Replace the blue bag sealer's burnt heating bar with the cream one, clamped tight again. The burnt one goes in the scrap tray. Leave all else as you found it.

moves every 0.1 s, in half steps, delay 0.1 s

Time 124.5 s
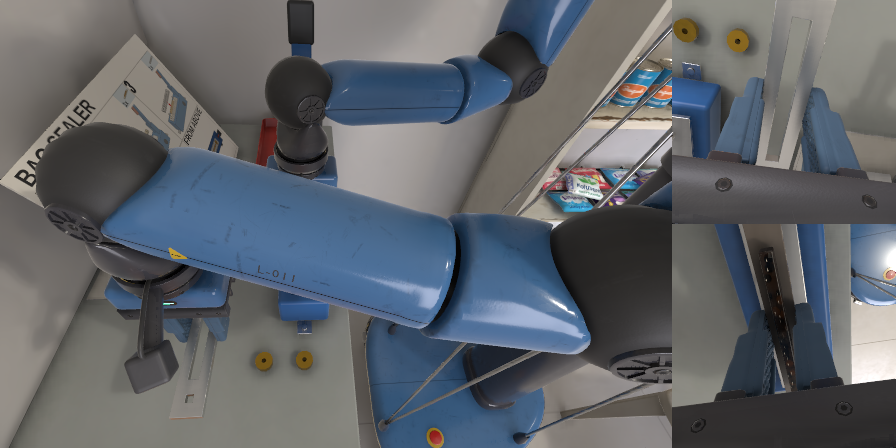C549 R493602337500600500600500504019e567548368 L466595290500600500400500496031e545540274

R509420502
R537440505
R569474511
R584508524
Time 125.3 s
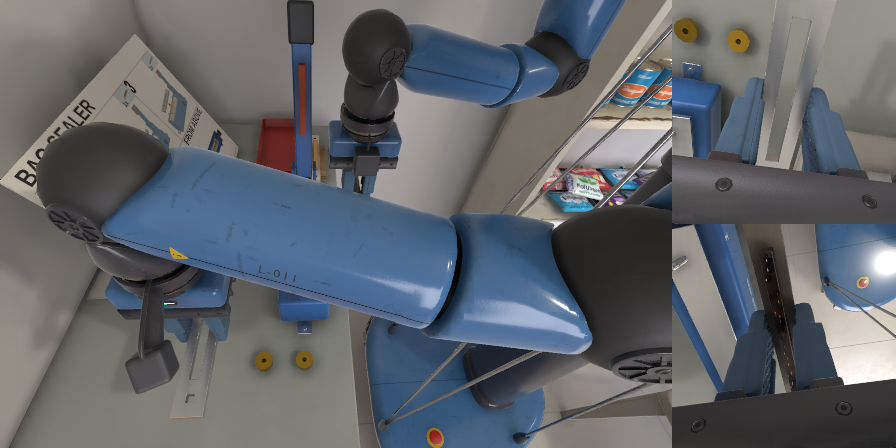C549 R516595347500600500600500504019e586549376 L466595290500600500400500496031e545540274

R517512598
R503504602
R496500604
R492500603
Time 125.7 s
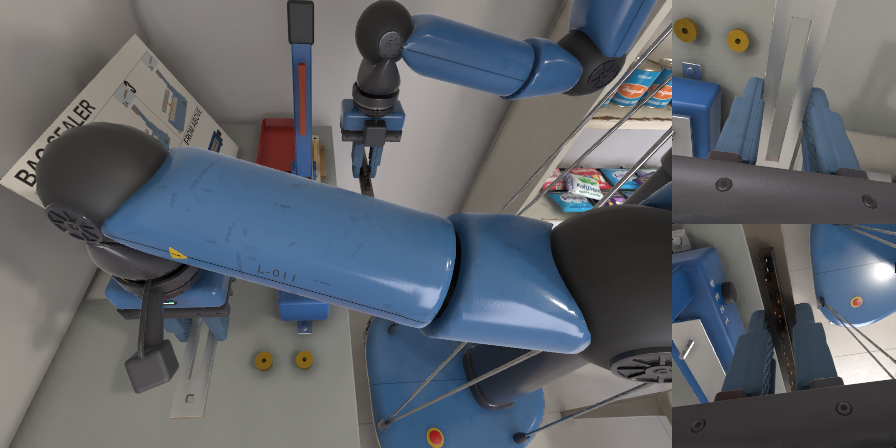C549 R519597369500600499600500504019e598547375 L466595290500600500400500496031e545540274

R488502602
R478506601
R465512598
R451518590
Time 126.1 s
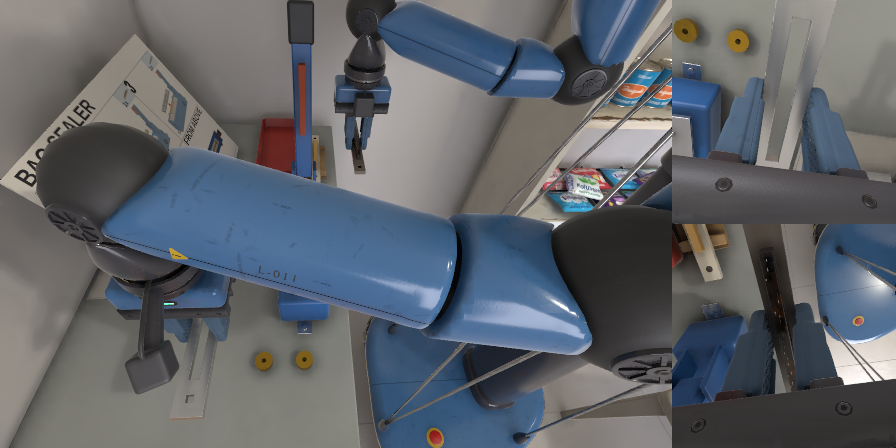C549 R516598391500600499600500504019e594548370 L466595290500600500400500496031e545540274

R439524579
R427528569
R418532557
R415534549
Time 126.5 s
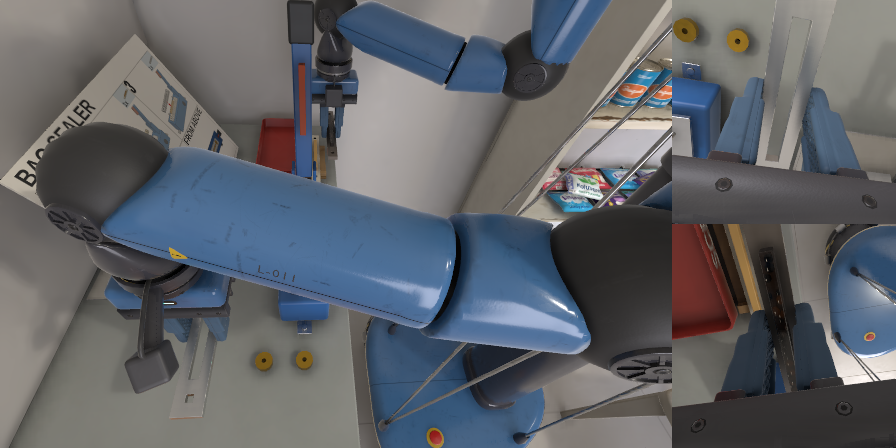C549 R500606409501600499600499504019e573549376 L466595290500600500400500496031e545540274

R412534543
R410534542
R414532540
R429526532
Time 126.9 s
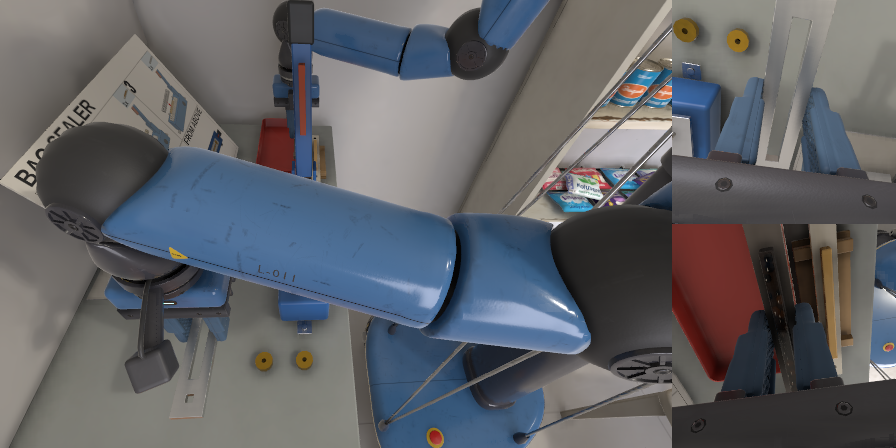C549 R484613417501600499600499504019e558546383 L466595290500600500400500496031e545540274

R447518523
R471506512
R490498502
hold
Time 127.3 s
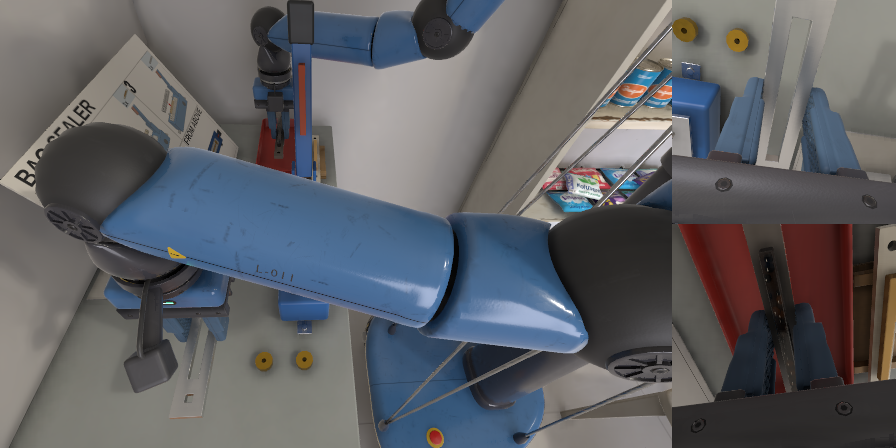C549 R475616422500600500600500504019e546541389 L466595290500600500400500496031e545540274

hold
hold
hold
R500520503
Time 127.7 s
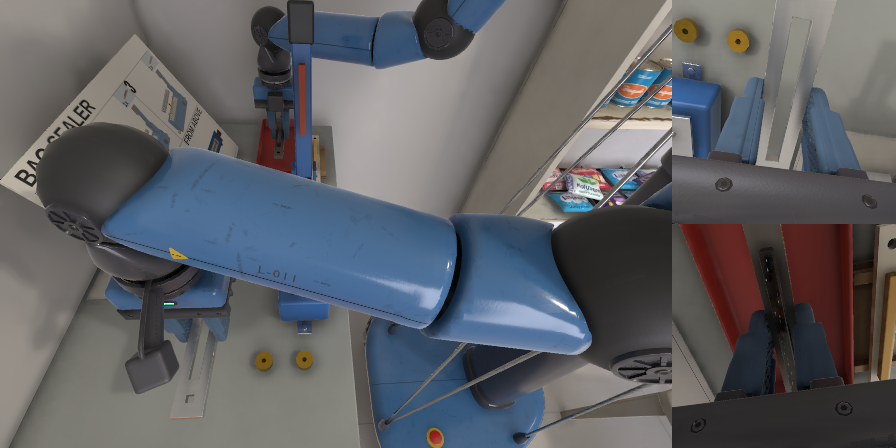C549 R475616421500600500600500504019e546541389 L466595290500600500400500496031e545540274

R500538503
R500542503
R500538503
R502528501
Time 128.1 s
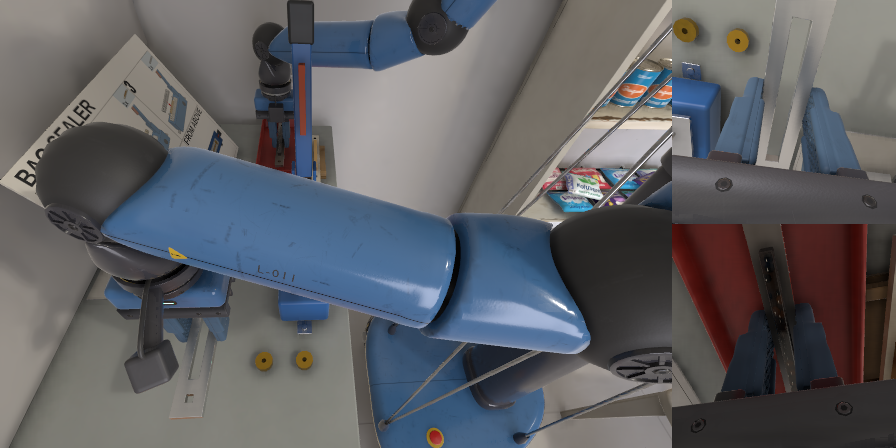C549 R475625422500600500600500504019e543540390 L466595290500600500400500496031e545540274

R500518500
hold
R500500500
hold
hold
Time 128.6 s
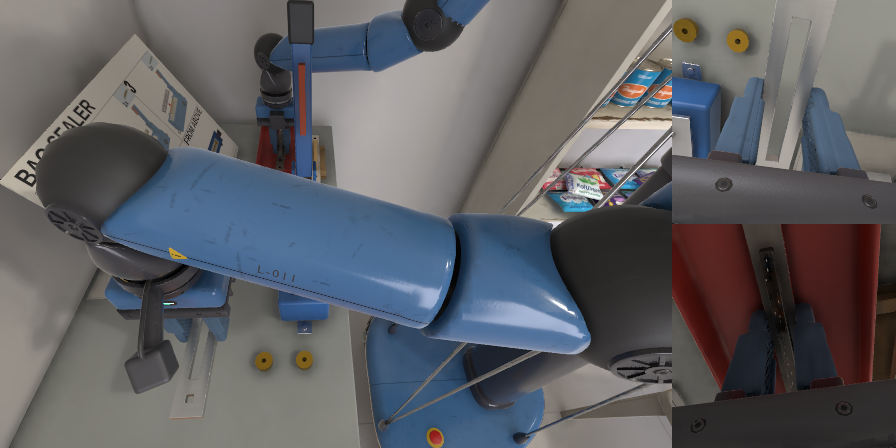C549 R474628422500600500600500504019e542539391 L466595290500600500400500496031e545540274

R500500500500500500515
R500500500500500500513
hold
hold
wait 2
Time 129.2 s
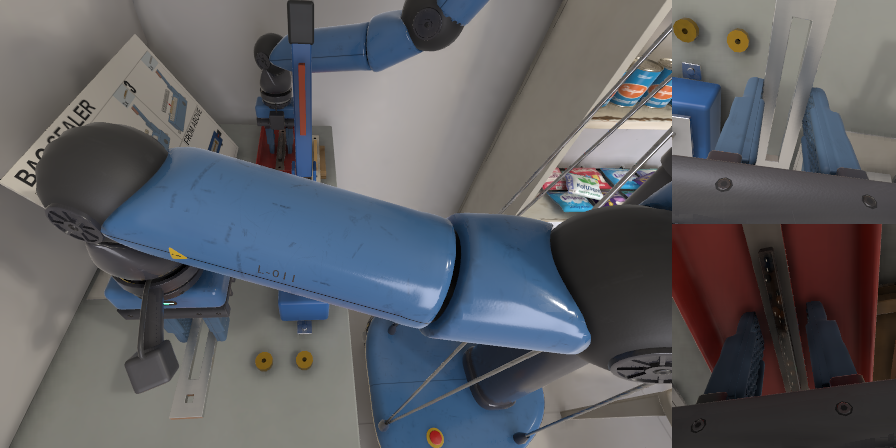C549 R474628422500600500600500504032e541539391 L466595290500600500400500496031e545540274

hold
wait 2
R503472500
R506444500
R525436489
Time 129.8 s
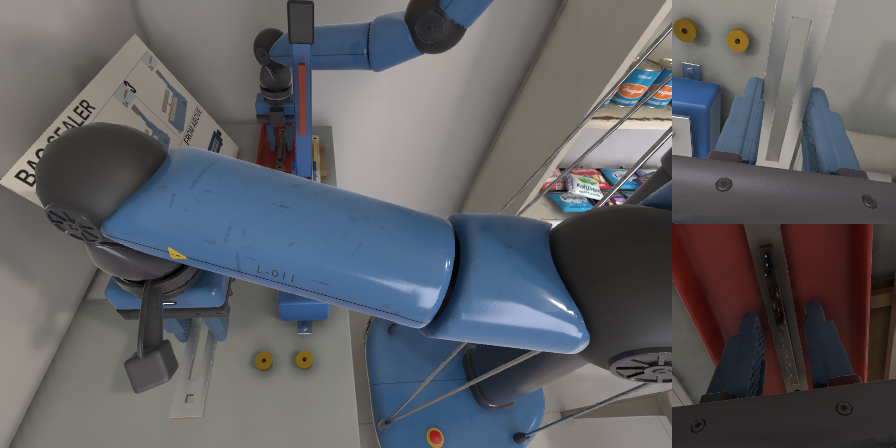C549 R475624422500600500600500504032e543540390 L466595290500600500400500496031e545540274

R551444477500500500496
R572464467
R585484461
R574496465
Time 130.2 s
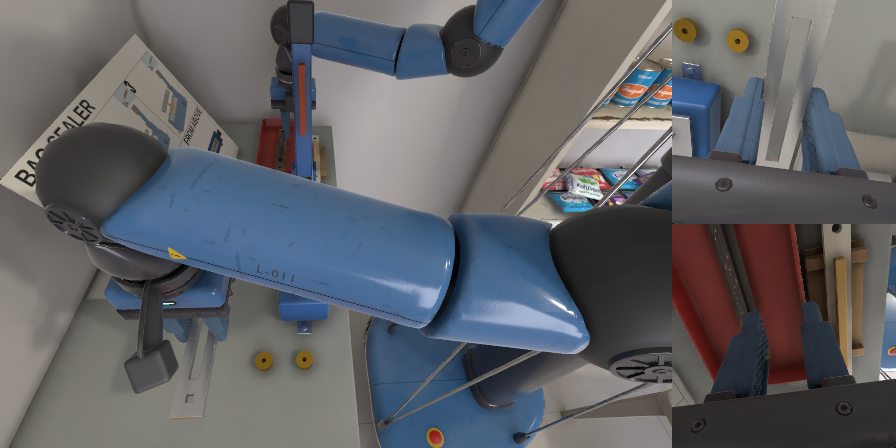C549 R489614415500600500600500504028e561547382 L466595290500600500400500496031e545540274

R555500475
R529500488
R508500496
hold
